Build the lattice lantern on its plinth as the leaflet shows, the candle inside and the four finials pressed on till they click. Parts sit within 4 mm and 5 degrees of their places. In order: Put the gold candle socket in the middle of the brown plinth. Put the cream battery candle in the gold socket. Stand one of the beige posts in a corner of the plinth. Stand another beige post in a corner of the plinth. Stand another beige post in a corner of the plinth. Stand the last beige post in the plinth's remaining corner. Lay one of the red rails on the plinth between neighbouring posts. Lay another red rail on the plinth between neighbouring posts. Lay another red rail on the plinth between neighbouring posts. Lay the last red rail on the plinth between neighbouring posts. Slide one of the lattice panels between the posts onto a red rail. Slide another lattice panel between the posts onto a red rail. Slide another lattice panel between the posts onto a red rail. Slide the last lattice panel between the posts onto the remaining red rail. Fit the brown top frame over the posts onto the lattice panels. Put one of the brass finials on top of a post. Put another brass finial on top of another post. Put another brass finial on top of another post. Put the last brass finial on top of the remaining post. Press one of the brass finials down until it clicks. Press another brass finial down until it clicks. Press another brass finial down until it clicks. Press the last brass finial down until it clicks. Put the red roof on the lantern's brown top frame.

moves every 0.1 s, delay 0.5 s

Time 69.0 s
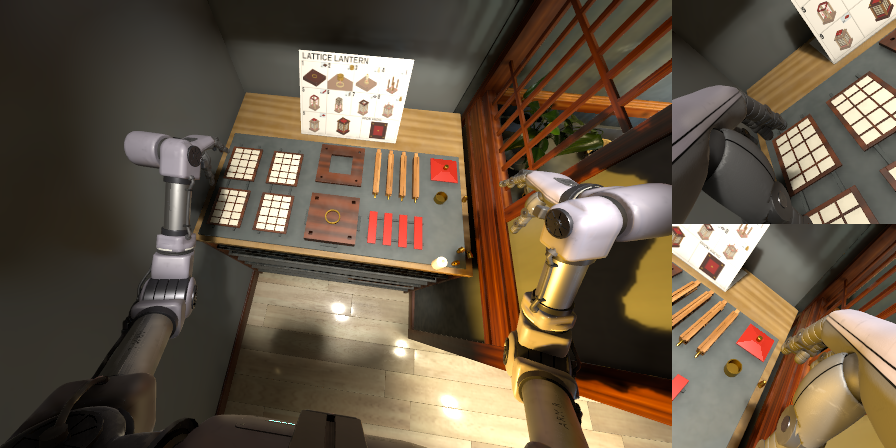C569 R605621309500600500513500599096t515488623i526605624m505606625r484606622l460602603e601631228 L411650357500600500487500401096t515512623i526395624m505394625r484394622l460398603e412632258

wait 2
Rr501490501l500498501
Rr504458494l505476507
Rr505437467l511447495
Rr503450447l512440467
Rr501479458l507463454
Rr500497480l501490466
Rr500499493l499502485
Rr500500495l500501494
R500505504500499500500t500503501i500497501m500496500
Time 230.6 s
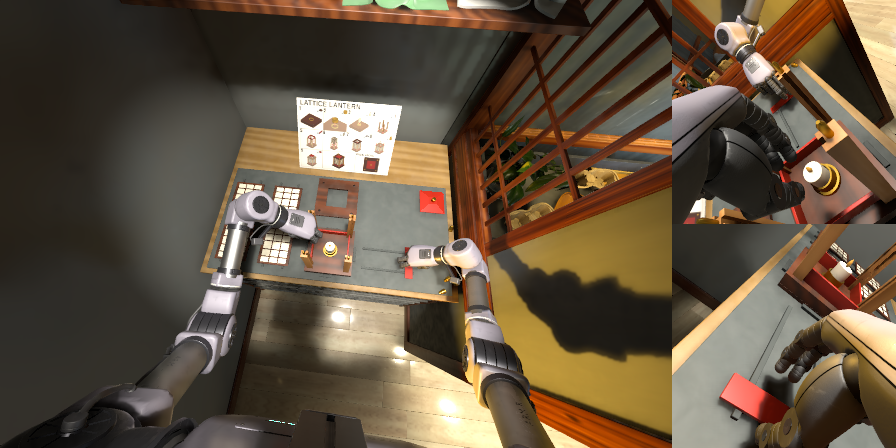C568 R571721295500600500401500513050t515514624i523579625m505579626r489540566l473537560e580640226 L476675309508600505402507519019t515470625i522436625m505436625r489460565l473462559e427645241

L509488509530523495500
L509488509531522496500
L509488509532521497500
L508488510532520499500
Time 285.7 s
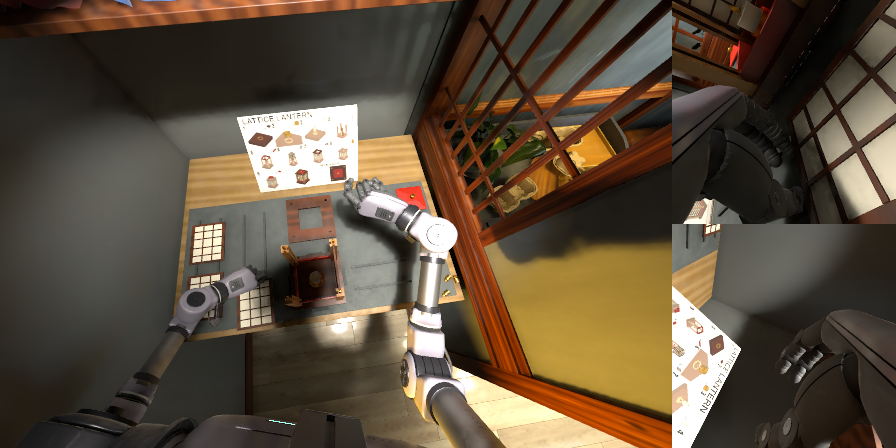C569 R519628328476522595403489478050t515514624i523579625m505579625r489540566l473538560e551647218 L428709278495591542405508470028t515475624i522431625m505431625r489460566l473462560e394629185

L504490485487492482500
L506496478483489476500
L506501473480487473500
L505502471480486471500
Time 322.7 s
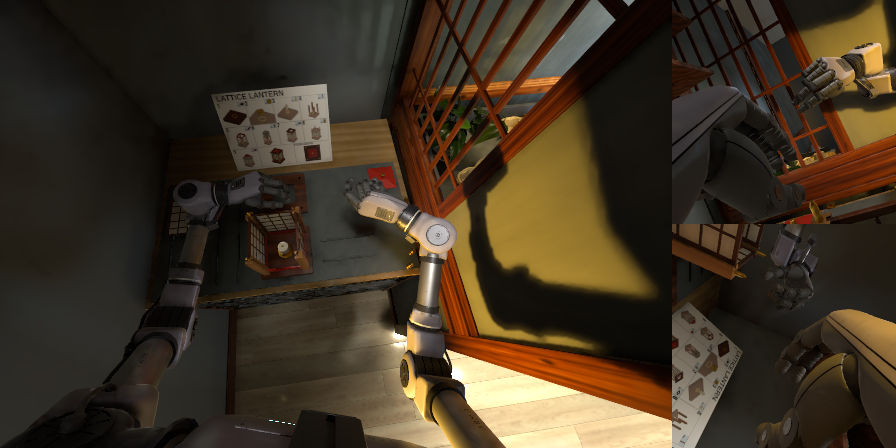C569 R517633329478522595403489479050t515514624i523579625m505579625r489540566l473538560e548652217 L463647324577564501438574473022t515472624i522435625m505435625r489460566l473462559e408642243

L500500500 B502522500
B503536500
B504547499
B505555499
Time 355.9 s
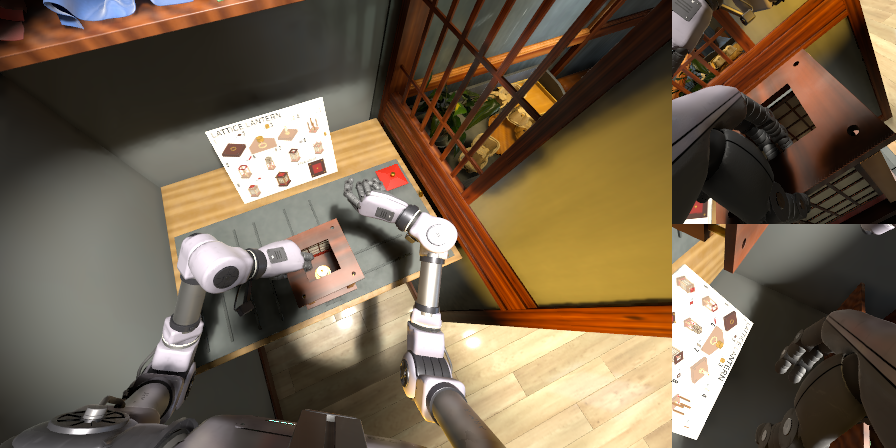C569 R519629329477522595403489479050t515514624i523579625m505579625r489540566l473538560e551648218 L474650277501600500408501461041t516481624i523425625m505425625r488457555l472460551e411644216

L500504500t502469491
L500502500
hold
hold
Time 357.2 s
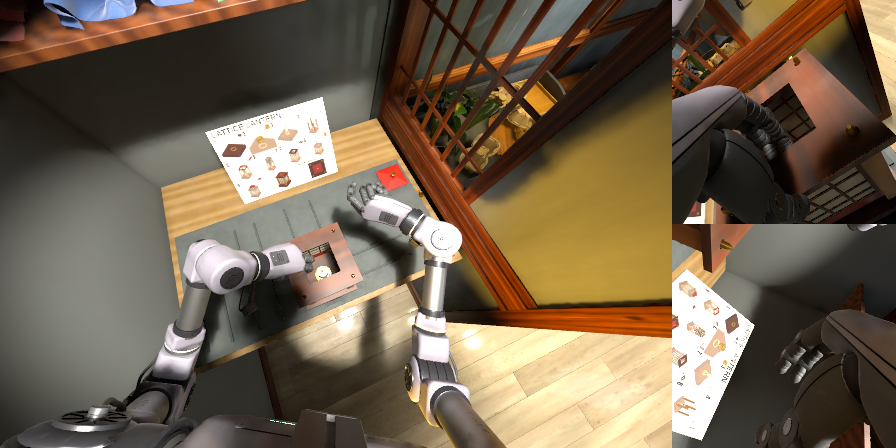C569 R522630326477524594403488479050t515514624i523579625m505579625r489540566l473538560e554648215 L474656277501600500408501461043t515482624i523424626m505424626r488457555l472460551e412644211

R506501491 L513467508497499494500t500509500i501492500m500492500r500501505l501502505
L520462510496499490500t500505500m500496500r500501505l501502506
L520468509496500491500i500499500r500501505l500501504
L515479507496501493500r500501505l500500503
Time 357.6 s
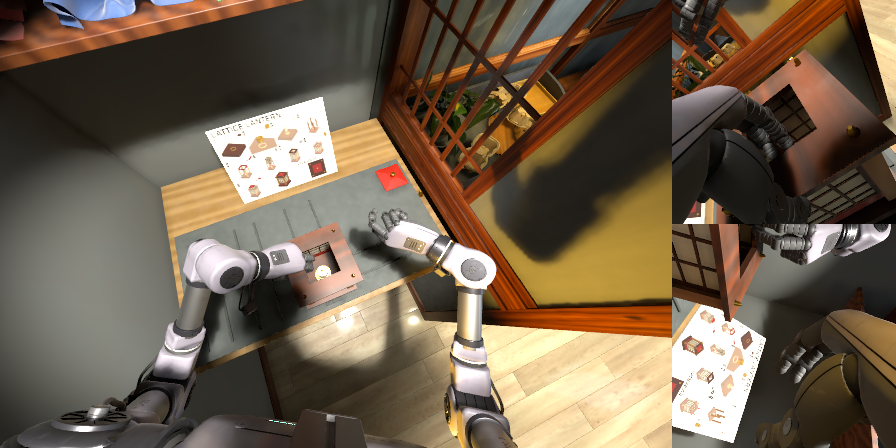C569 R535634307477539589403486481050t515514624i523579625m505579625r489540566l473538560e576647199 L474655277502600500408502461046t515484624i523423626m505423626r488457555l472460551e412644212

L509488504r500501504
Ll500500501
hold
L500501499
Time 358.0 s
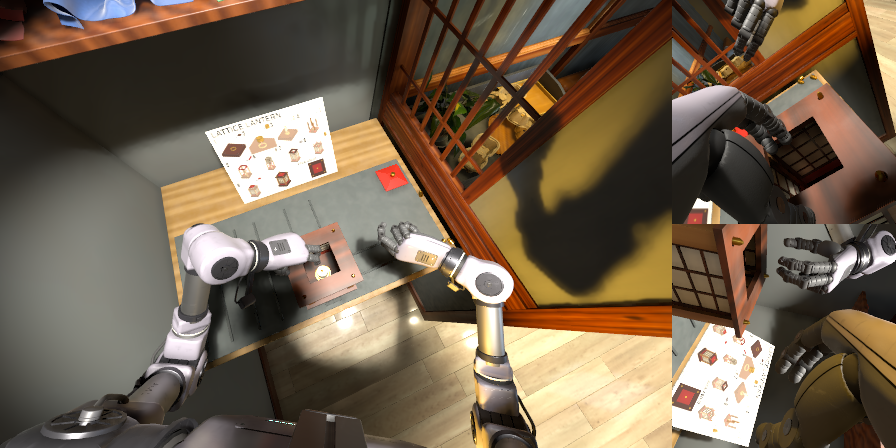C569 R539635301477544587403487481050t515514624i523579625m505579625r489540566l473538560e584644194 L479644279509600498409507460063t515492624i524415626m505415626r488458560l473462556e417645223

hold
B499499505
B497498513
B495498523
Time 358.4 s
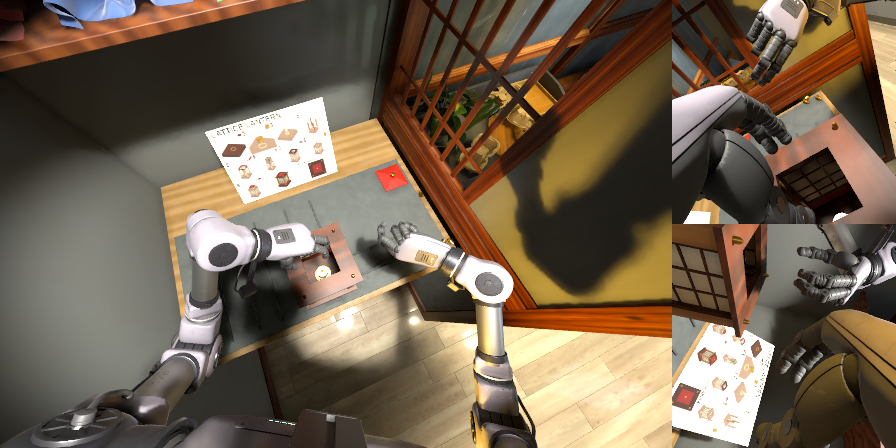C569 R539635301477544587403487481050t515514624i523579625m505579625r489540566l473538560e583644194 L485636281517598493409513460063t515493624i524414626m505414626r489460566l473462559e423646229

B493497532
B492496540
B490495548
B488494555
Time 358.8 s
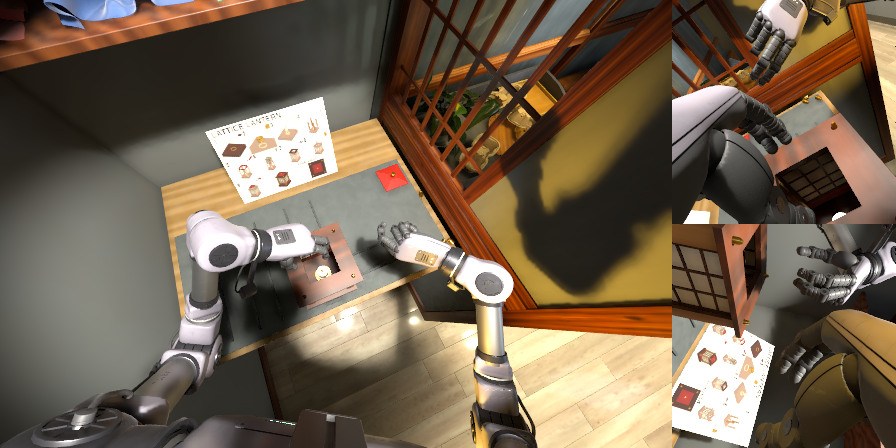C569 R539635301477544587403487481050t515514624i523579625m505579625r489540566l473538560e584644195 L484636281517598493409513460063t515493624i524414626m505414626r489460566l473462559e423646229

B487494561
B487493566
R500500500 B486492571
B484492576
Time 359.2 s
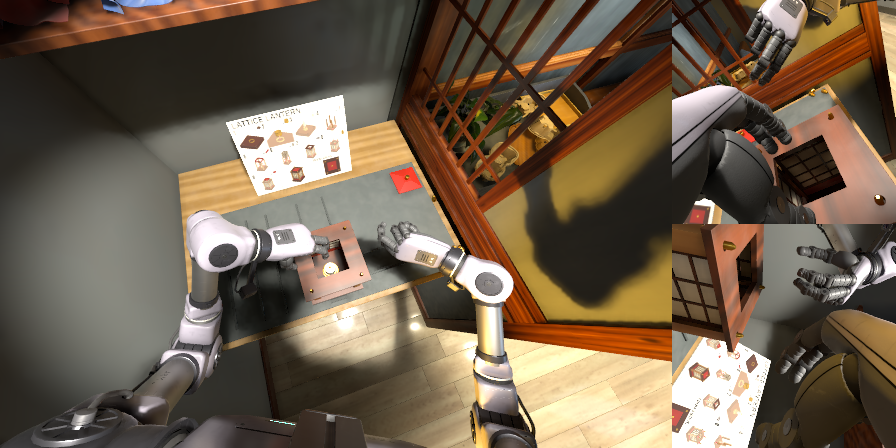C569 R533641299475544586403487479050t515514624i523579625m505579625r489540566l473538560e579651194 L479643278517598494410513458063t515493624i524414626m505414626r489460566l473462559e418653225

B484492578
L500500500500500500500 B484492579
B484491579
B484491580
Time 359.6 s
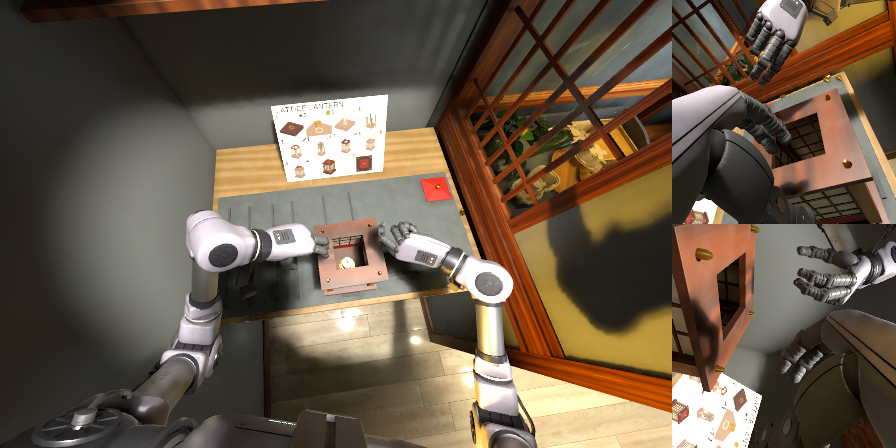C569 R536633302475544586403487478050t515514624i523579625m505579625r489540566l473538560e583642197 L482634280517598494410513458063t515493624i524414626m505414626r489460566l473462559e422644227

B484492576
L500500500 B485492573
B486493571
B487493566
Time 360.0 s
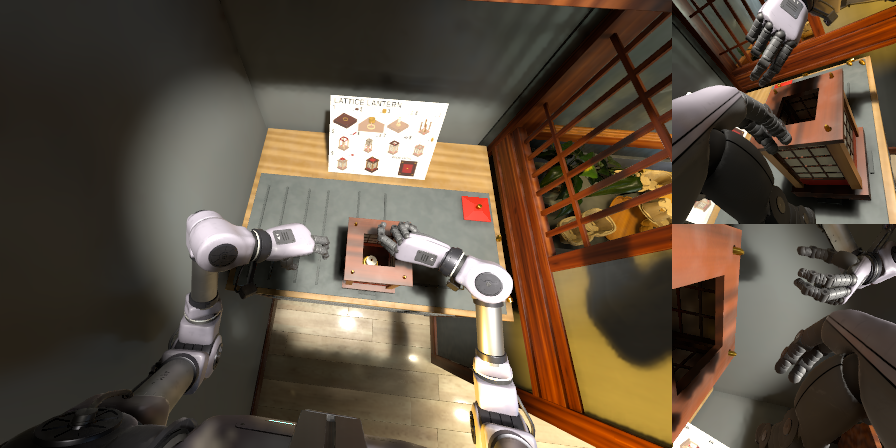C568 R536636306475544586403487478050t515514624i523579625m505579625r489540566l473538560e583645201 L482637285518598494410513457063t515493624i524414626m505414626r489460566l473462559e421647231

B488494559
B489495553
B490496544
B492496536
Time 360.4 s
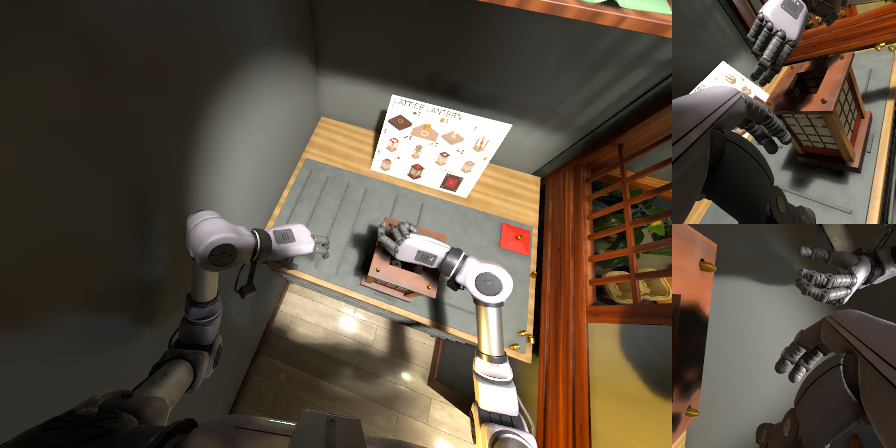C568 R533634303472544585404487475050t515514624i523579625m505579625r489540566l473538560e584644200 L481636280518598494412513455063t515493624i524414626m505414626r489460566l473462559e421646225

B494497528
B496498519
B498499510
hold
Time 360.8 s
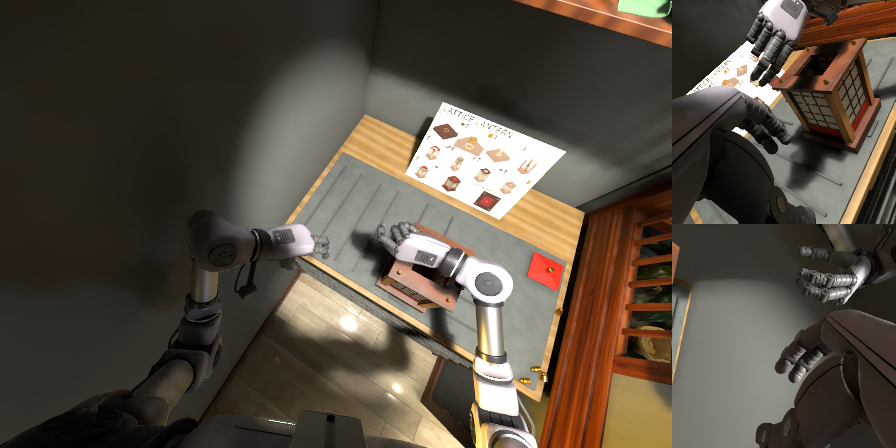C568 R535637297476544587403487480050t515514624i523579625m505579625r489540566l473538560e580646192 L481638277518598493410513459063t515493624i524414626m505414626r489460566l473462559e419648224

hold
hold
hold
Ri500501500
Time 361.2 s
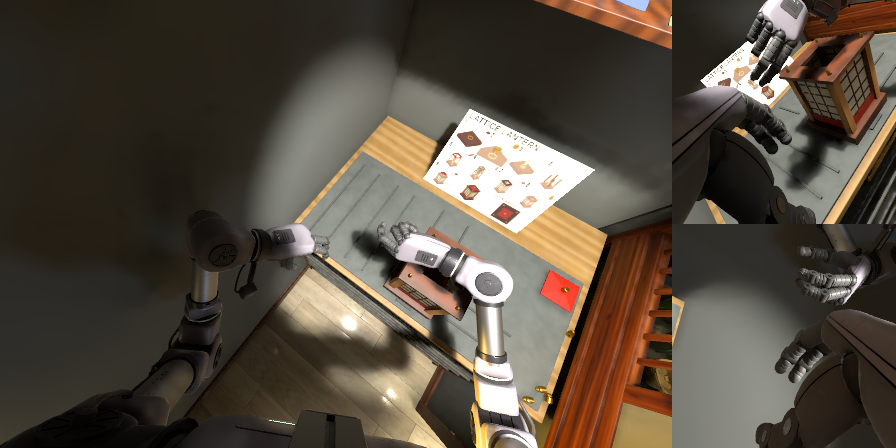C568 R535641306477544587403487481050t515514624i523579625m505579625r489540566l473538560e580650200 L481642286517598493409513460063t515493624i524414626m505414626r489460566l473462559e419652233

Rt500497501i501505501m500495498
Rt500488501i501513501m500482487
Rt500480500i502519501m500470470
Rt500478498i502518499m500472458
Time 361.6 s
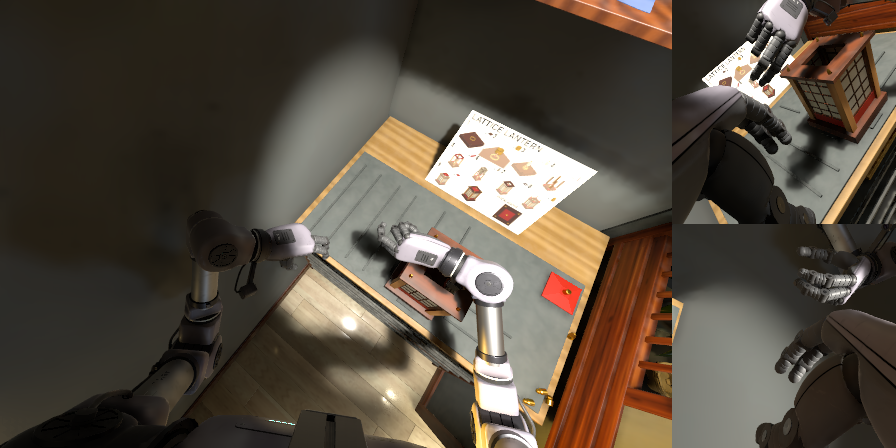C568 R535641306477544587403487481050t515514624i523579625m505579625r489540566l473538560e580650199 L481642286517598493409513460063t515493624i524414626m505414626r489460566l473462559e419652234

Ri501512498m500484465
Rm500495481
Rm500499493
hold
R501500500501500499500t500501500i500498500
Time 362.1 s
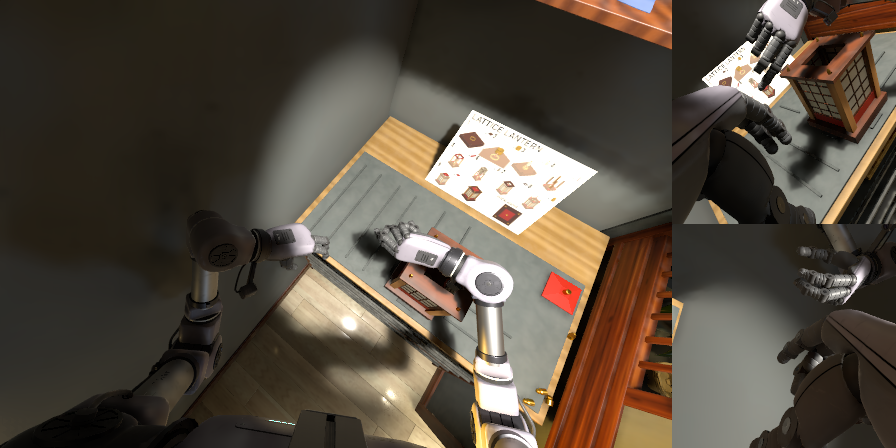C568 R535641306477544587403487481061t515499625i525597627m505553603r489540566l473538560e580650199 L481642286517598493409513460063t515493624i524414626m505414626r489460566l473462559e419652234

R503500500503498495500t500505501i499495500
R506500500506496489500t500508501i499493500
R511499501510492481500t500510501i499494499
R516500501513489475500t500510500
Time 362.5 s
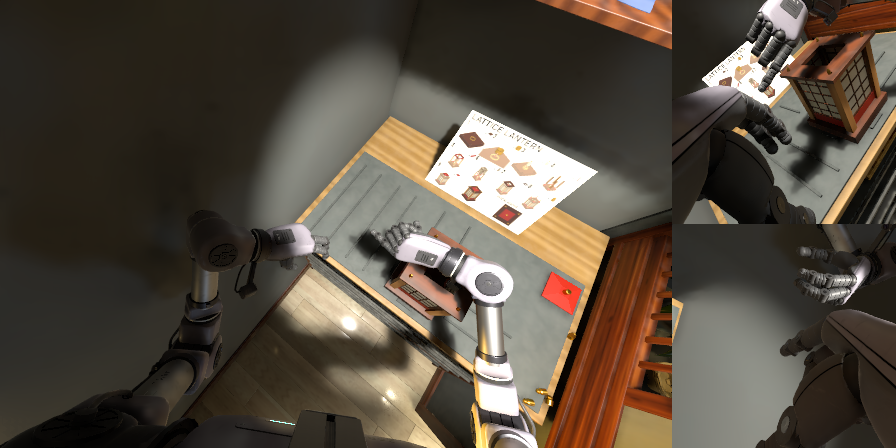C568 R535641306477544587403487481070t515488623i526603625m505543576r489540566l473538560e580650199 L481642286517598493409513460063t515493624i524414626m505414626r489460566l473462559e419652234

R520499501514487471500t500510496i500495497
R521499501514486469500t500511491i499492493
R523498501514485468500t500511487i499490489
R523499501513485470500t500510488i499491487
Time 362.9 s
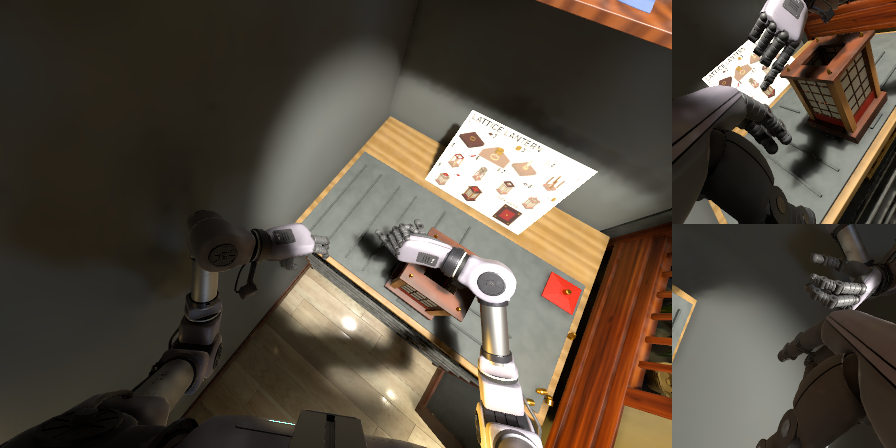C568 R537641306478541589403500476059t515495624i525594627m505543575r489540566l473538560e582649200 L481642286517598493409513460063t515493624i524414626m505414626r489460566l473462559e419652234

R525498501512484469500t500509493i499491491
R526498500510483468500t500503496i500497495
R528498500508483469500t500503499i500497499
R530500500507482469500t500502499i500498499
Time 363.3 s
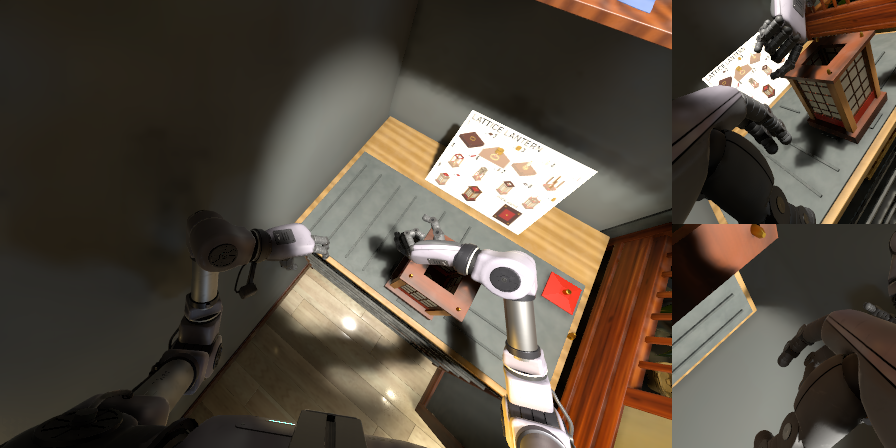C568 R546640307476531592420548463039t515509618i524584621m505543575r489540566l473538560e593644204 L481642286517598493409513460063t515493624i524414626m505414626r489460566l473462559e419652234

R532501499505481468500t500505500i499495499m500500498r500500499l500500499
R534503498503481469500t500501500i500499500m500500499r500499500l500499500
R537504497500481469500t500502500i500497500r500500499l500500499
R541507495496481468500t500498500i500501500m500500501r500500501l500500501
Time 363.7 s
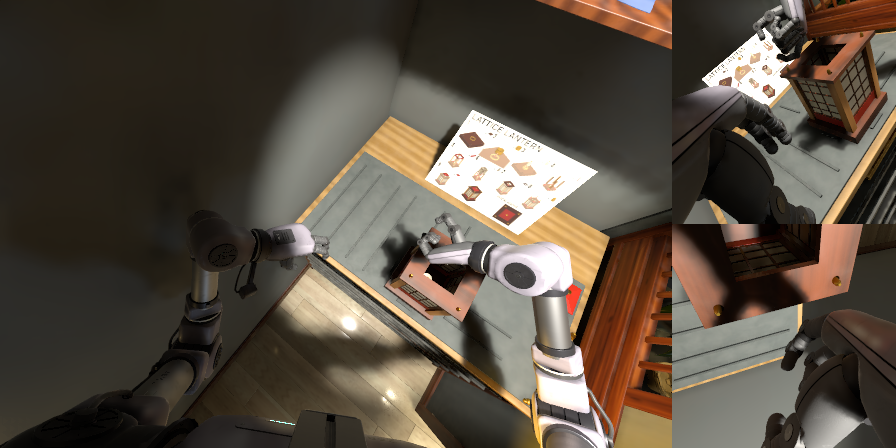C568 R555639307468528590456580459025t515519609i523575610m505543575r489540566l473538560e603636207 L481642286517598493409513460063t515493624i524414626m505414626r489460566l473462559e419652234

R545510493493482470500i500501500
R549512491489484472500
R552515486485488475500
R552519482483495480500
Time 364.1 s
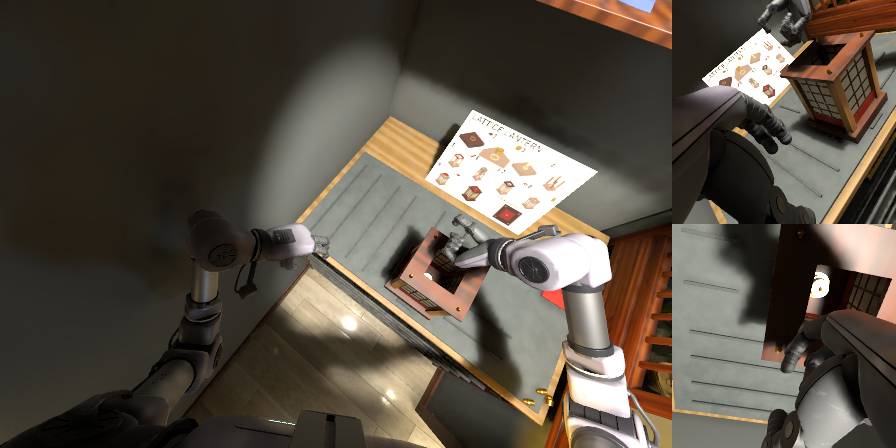C568 R571640306457541580518591463021t515522608i523572609m505543574r489540566l473537559e612628209 L481642286517598493409513460063t515493624i524414626m505414626r489460566l473462559e419652234

R551524476482505485500
R547527470483514490500
R540531464485521493500
R533534460486525494500
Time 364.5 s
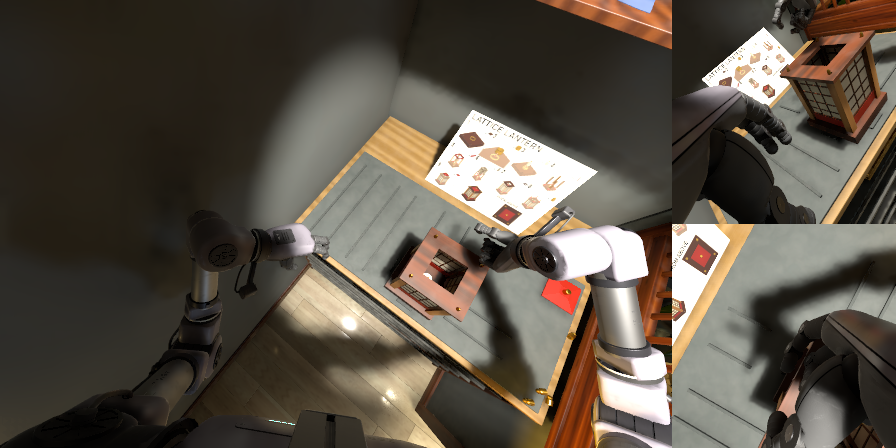C568 R592646301462569562564568464023t515520608i523573609m505543574r489540566l473537560e618620209 L481642286517598493409513460063t515493624i524414626m505414626r489460566l473462559e419652234

R524535456487525494500
R519536452488523494500
R516535449489521493500
R513533449490520493500
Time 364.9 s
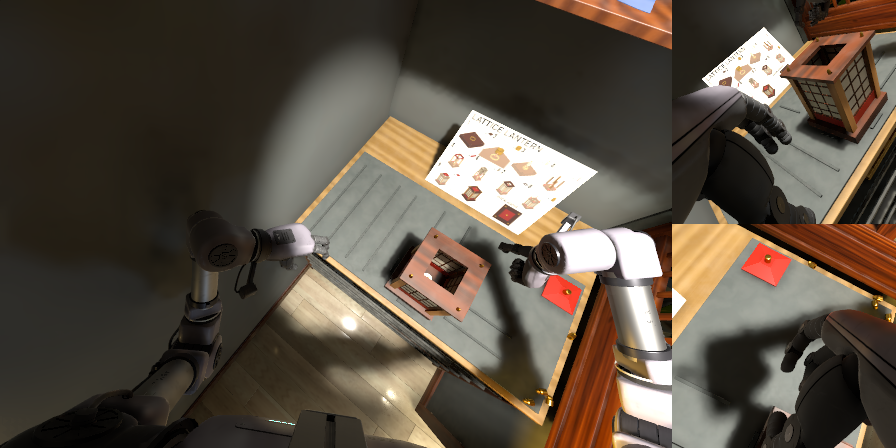C568 R615657289483588544570542442023t515520608i523573609m505543574r489540566l473537560e622616206 L481642286517598493409513460063t515493624i524414626m505414626r489460566l473462559e419652234

R511533447491520493500
R510532447492519492500
R509531445494520491500
R508530445496520490500
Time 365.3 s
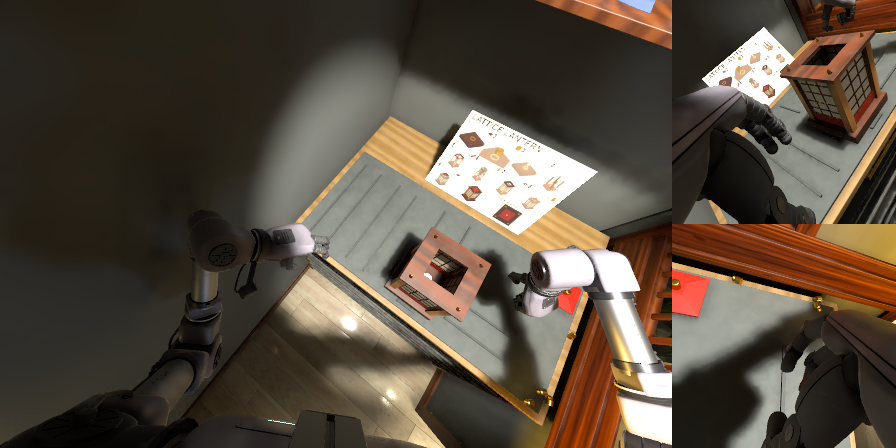C568 R626673268504596529547523415023t515520608i523573609m505543574r489540567l473537560e622616199 L481642286517598493409513460063t515493624i524414626m505414626r489460566l473462559e419652234

R509529444497520489500
R508528444499520489500
R507525447501518489500
R507524448502517488500
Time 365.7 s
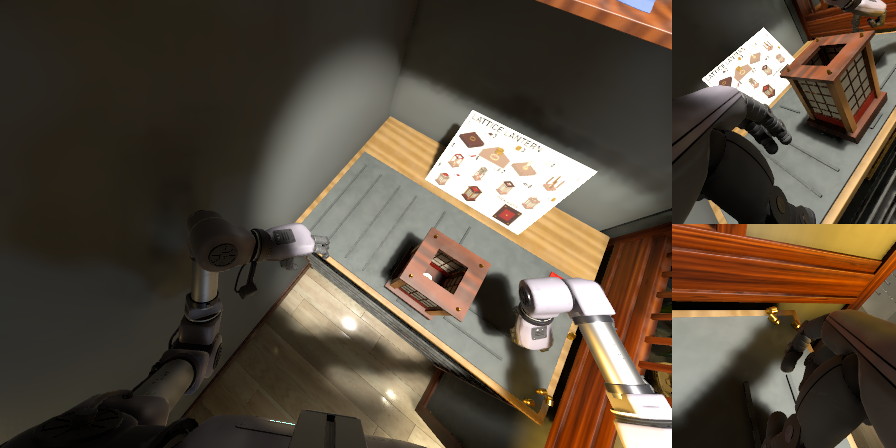C568 R632688244522597512521508402023t515520608i523573609m505543574r489540567l473537560e621616190 L481642286517598493409513460063t515493624i524414626m505414626r489460566l473462559e419652234

R506523451503516488500
R506520457503514490500
R507517468503510493500
R508516477503507495500
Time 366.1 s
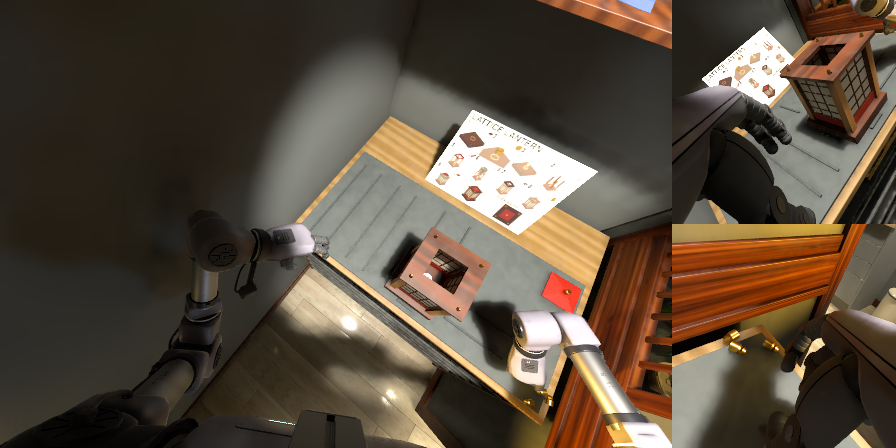C568 R636700219540591501491504400023t515520608i523573609m505543574r489540567l473537560e619614181 L481642286517598493409513460063t515493624i524414626m505414626r489460566l473462559e419652234

R506512488502503497500
R504507495
R502503499500500500500
hold
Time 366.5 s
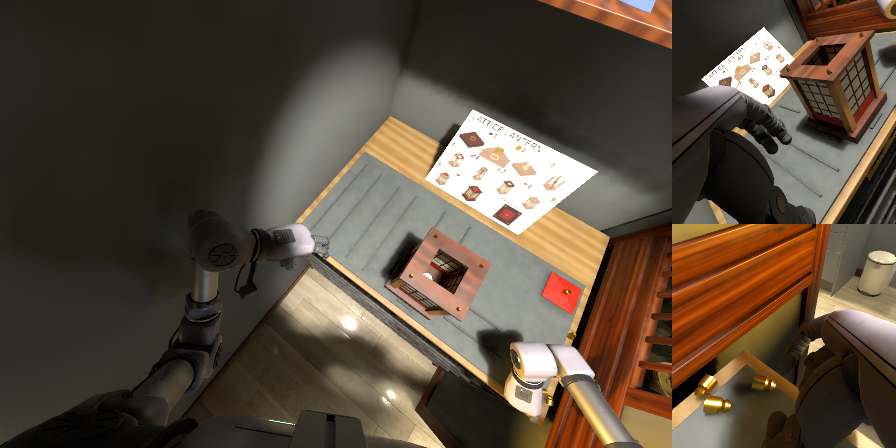C568 R640709199555583494471512405023t515520608i523573609m505543574r489540567l473537560e617613173 L481642286517598493409513460063t515493624i524414626m505414626r489460566l473462559e419652234

hold
R500501500t500501500
R503505499500501498500t500504500i500497500
R506510499499502495500t500505500i499495500
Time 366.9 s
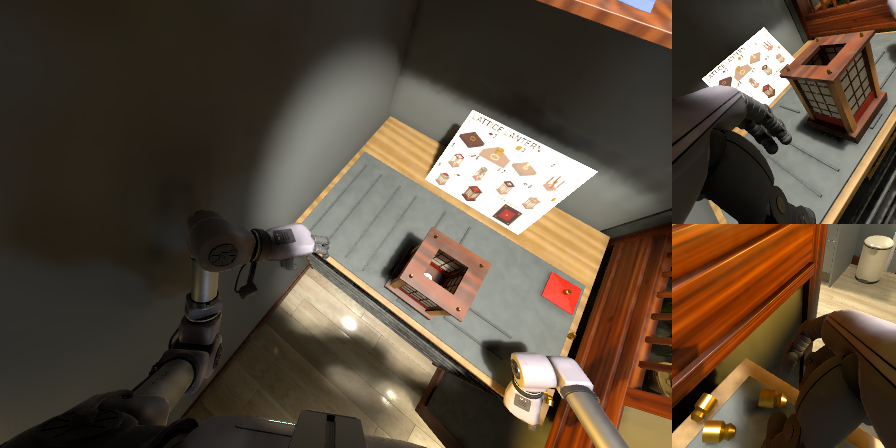C568 R642714194558581493467515407023t515520608i523573609m505543574r489540567l473537560e615614171 L481642286517598493409513460063t515493624i524414626m505414626r489460566l473462559e419652234

R508512498499502493500
R507513498499502493500i500495500
R505509498499501495500t500501500i500495500
Rt500501500i500495500
Rt500502500i500495500
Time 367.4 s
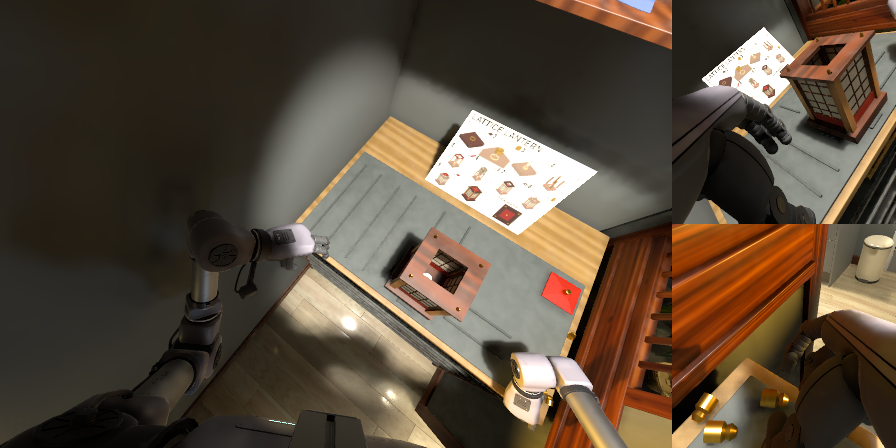C568 R643715194558581493466516407022t515521608i523572609m505543574r489540567l473537560e614616171 L481642286517598493409513460063t515493624i524414626m505414626r489460566l473462559e419652234

R500500500t500503500i500495500
Rt500504500i500495500
Rt500504500i500495500
Rt500504500i500495500
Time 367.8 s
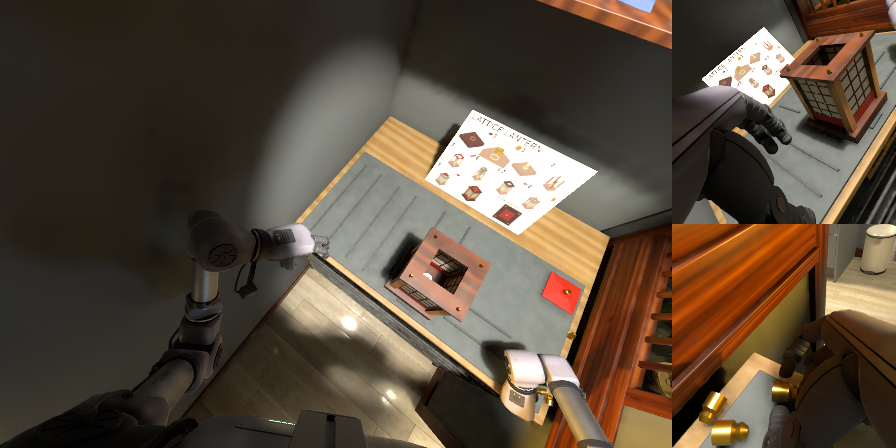C568 R646720193565575490465517408014t515525608i523565609m505543574r489540567l473537560e609622172 L481642286517598493409513460063t515493624i524414626m505414626r489460566l473462559e419652234

Rt500500499i500499500
Rt501502498i500498498m500500498r500500498l500500498
Rt501504498i500496497m500500497r500500497l500500497
R500497500m500500497r500500497
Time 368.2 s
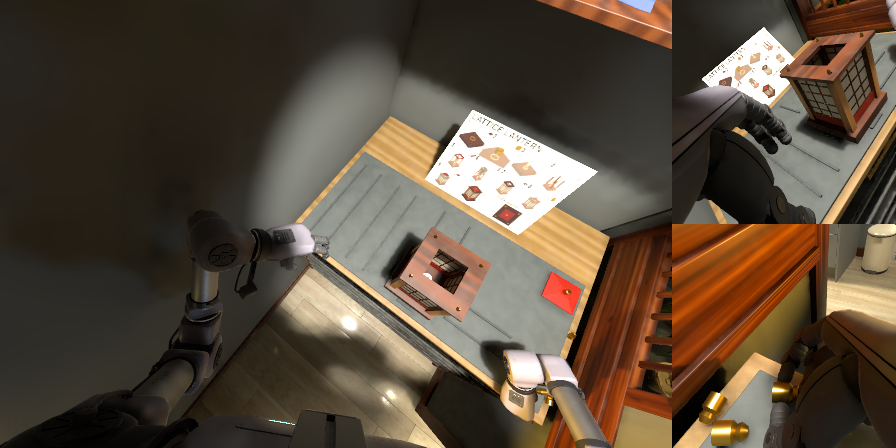C568 R646720193566575490466517408009t516528608i522560609m505543574r489540567l473537560e609623172 L481642286517598493409513460063t515493624i524414626m505414626r489460566l473462559e419652234

R498493501t500506499i499495498m500500497r500500497l500500497
R494487504501502500500m500500497r500500497
R486481507502504501500m500500497r500500497l500500498
R474478515505507502500t501506498i499494498m500500497r500500497l500500498
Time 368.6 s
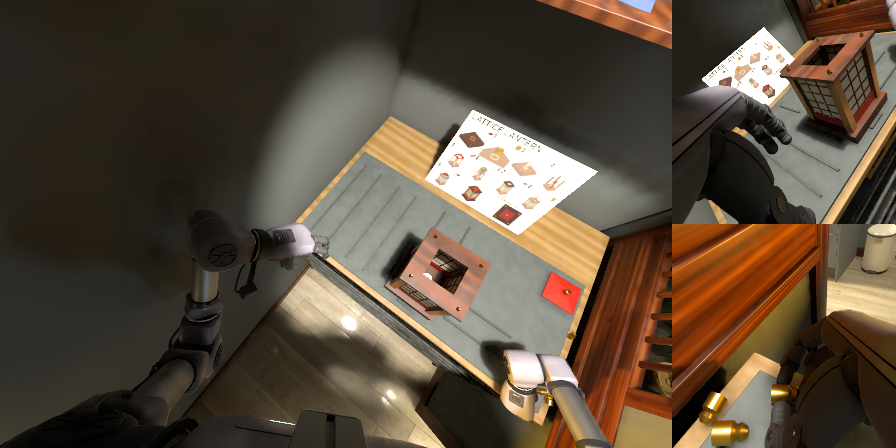C568 R646720193566575490466517408006t515529608i522557610m505543574r489540566l473537560e609623172 L481642286517598493409513460063t515493624i524414626m505414626r489460566l473462559e419652234

R462478523509511505500m500500497r500501497l500501498
R452478529511513507500m500500497r500501497l500501498
R449479532512514508500m500500497l500501498
R448479532512514510500
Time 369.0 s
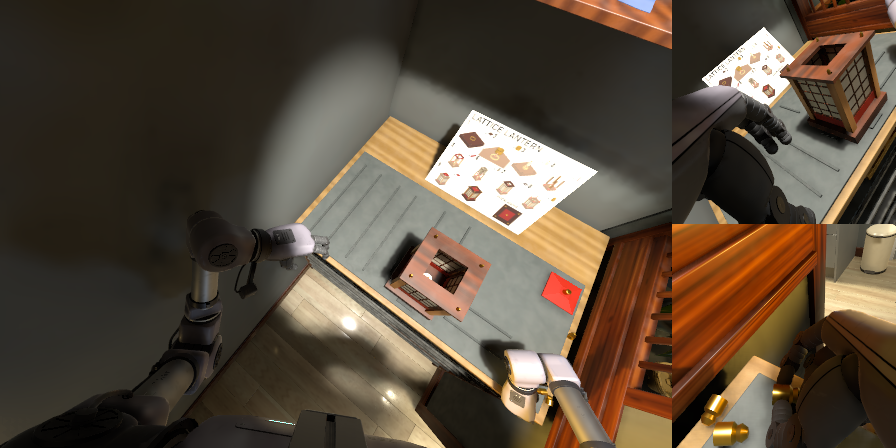C568 R645717193565575489465518408005t515530608i522557609m505543570r489540562l473537556e611620172 L481642286517598493409513460063t515493624i524414626m505414626r489460566l473462559e419652234

R447478533513514511500m500501498r500501499l500501498
R446477533513513512500
R446476532513512512500
R448476530513512513500
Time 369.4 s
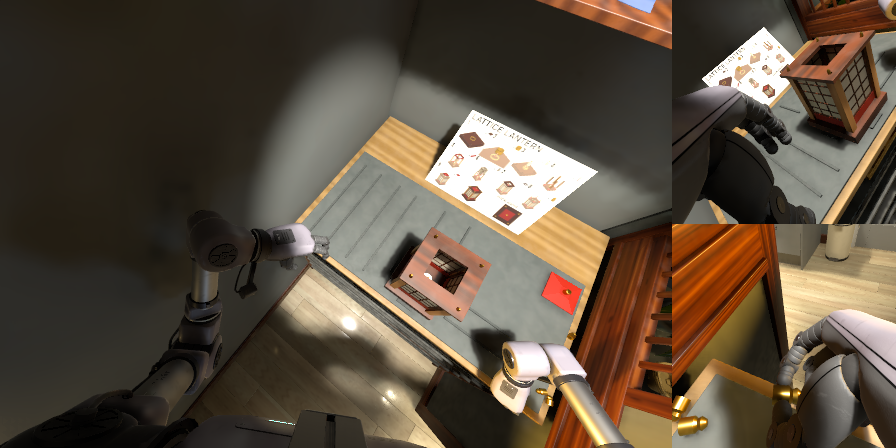C568 R629707203559580490451526417004t515530609i522556610m505543566r488541558l473538553e616613172 L481642286517598493409513460063t515493624i524414626m505414626r489460566l473462559e419652234

R447475531514512514500
R448474531514513515500
R449473530514513516500
R450471530515513516500
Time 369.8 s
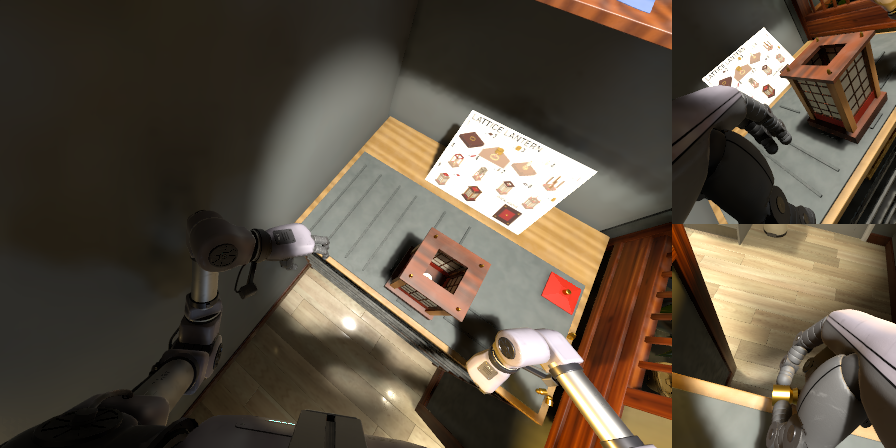C568 R605698217544590495431531434005t515530609i522556610m505544563r488542557l472539551e619610174 L481642286517598493409513460063t515493624i524414626m505414626r489460566l473462559e419652234

R451470531515514517500
R453469533516514519500
R457468534518513519500
R463466538521514518500
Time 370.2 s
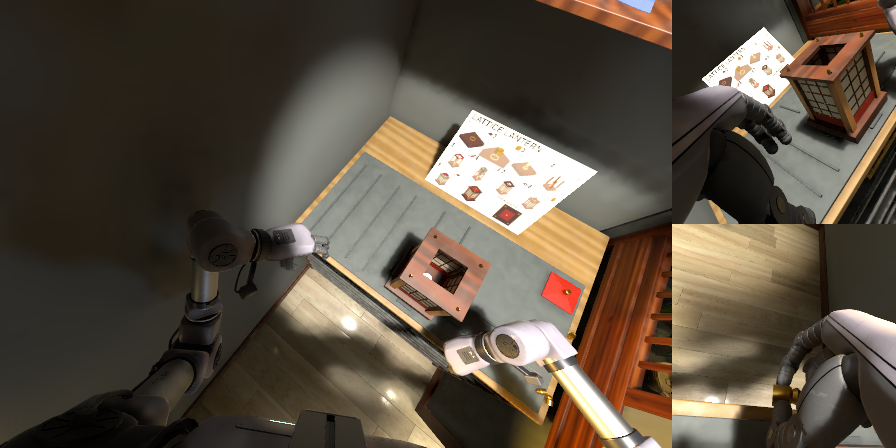C568 R581687230526596507415527454005t515530609i522556610m505544563r488542556l472539551e620609175 L481642286517598493409513460063t515493624i524414626m505414626r489460566l473462559e419652234

R468466543524515517500
R480469549528516515500
R491475551529517511500
R503486545526517506500
